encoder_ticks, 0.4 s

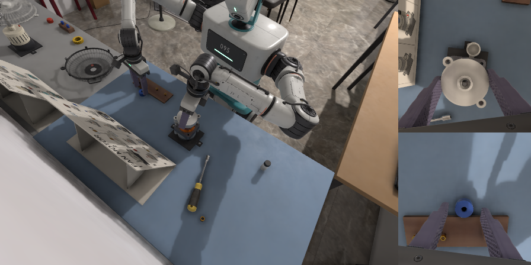R joints 126 46 -125 109 -69 76 -127, 432 -232 991, 0 0 -100, 0 -100 0, 56. L joints 107 33 -83 102 106 -92 5, 436 83 1086, 7 -16 -99, -92 -40 0, 78. Torso joints 368. Base. Camera 757 398 1715, -41 -32 -85, -70 71 8
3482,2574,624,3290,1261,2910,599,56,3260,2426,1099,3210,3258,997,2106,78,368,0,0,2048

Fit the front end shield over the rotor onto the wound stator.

3482,2574,624,3290,1261,2910,599,56,3234,2436,1088,3233,3233,1020,2111,68,368,0,0,2048
